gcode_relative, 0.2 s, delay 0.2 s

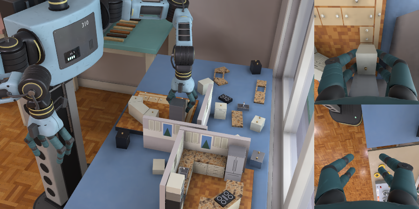R 327 -351 227, 0 0 -100, 99 16 0, 56, tips 19 -36 131, 19 36 131, -19 36 131, -19 -36 131. L 426 198 82, 0 0 -100, 96 28 0, 34, tips 19 25 130, 19 -25 131, -19 -25 131, -19 25 131. Base. Camera 950 -786 894, -44 68 -59, 84 54 0

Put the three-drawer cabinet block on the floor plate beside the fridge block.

T1 G91 G1 X0.0 Y0.0 Z0.0 A0.0 B0.0 C0.0 S56.1
T2 G91 G1 X-0.1 Y-0.1 Z-4.9 A0.0 B0.0 C0.0 S18.6
